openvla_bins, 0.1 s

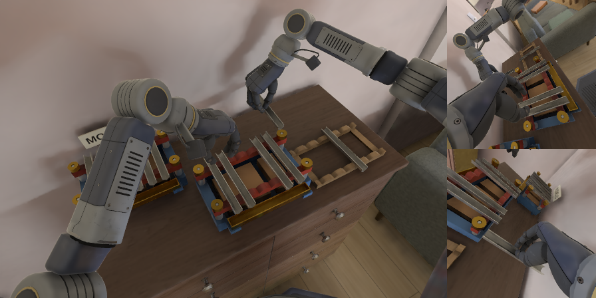R 115 -125 808, 11 60 79, -90 40 -18, 0, tips 15 39 124, 24 52 125, 5 52 125, -10 43 56, -22 42 51. L -6 12 599, 7 62 78, -82 48 -31, 26, tips 15 -26 124, 24 -67 125, 7 -67 126, -10 -40 66, -21 -39 59. Base. Camera 1588, -7 -62 -78

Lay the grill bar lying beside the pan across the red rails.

125 133 114 126 127 129 0 128 128 128 128 128 128 128 128 128 128 128 128 128 128 128 123 128 123 127 123 121 68 128 128 128 128 128 128 128 128 128 128 128 128 128 128 128 128 128 128
